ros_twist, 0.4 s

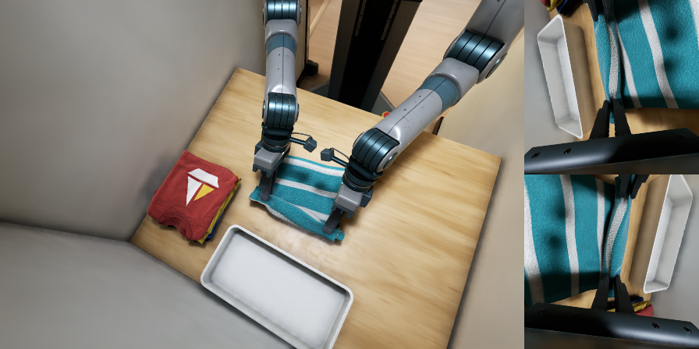R 623 -163 61, 55 -4 -83, 82 -13 55, 12. L 660 23 61, 54 -14 -83, -82 13 -55, 10. Camera 789 -23 812, -27 -21 -94, -31 94 -12

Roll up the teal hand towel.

right_twist: {linear: {x: 0.000, y: 0.000, z: -0.002}, angular: {x: -0.03, y: -0.10, z: 0.01}}
right_gripper: {position: 0.006}
left_twist: {linear: {x: -0.001, y: -0.001, z: -0.001}, angular: {x: -0.02, y: -0.09, z: -0.01}}
left_gripper: {position: 0.006}
